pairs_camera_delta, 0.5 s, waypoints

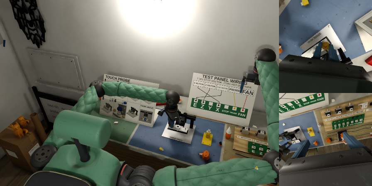R 610 -3 1153, 5 80 60, 92 20 -34, 110. L 200 197 1368, 5 80 60, -31 -56 77, 23. Base. Camera 1078, -5 -80 -60

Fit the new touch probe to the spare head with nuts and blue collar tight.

R: position x=+0 y=+0 z=+0 | L: position x=-1 y=+4 z=+1 rotation rx=-0.4 ry=-4.7 rz=-3.3 grip=+15 | base forward=+0 left=+0 turn_left=+0.0
